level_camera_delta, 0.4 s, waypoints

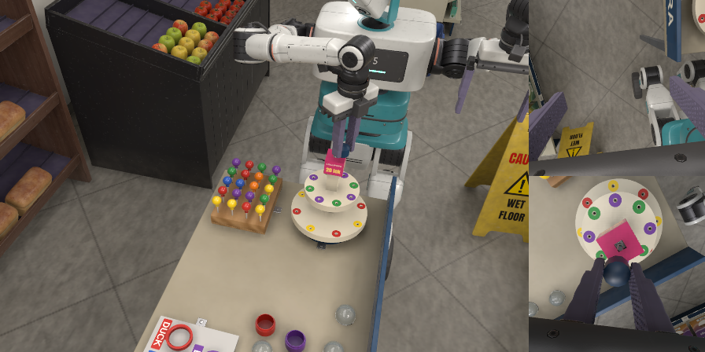R 192 765 915, 0 100 0, 82 0 57, 31. L 530 674 942, 0 100 0, -97 0 25, 128. Base. Camera 1027, 0 68 73, 100 0 0

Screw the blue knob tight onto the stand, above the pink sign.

R500504501500499499492 L500500500 B500500500
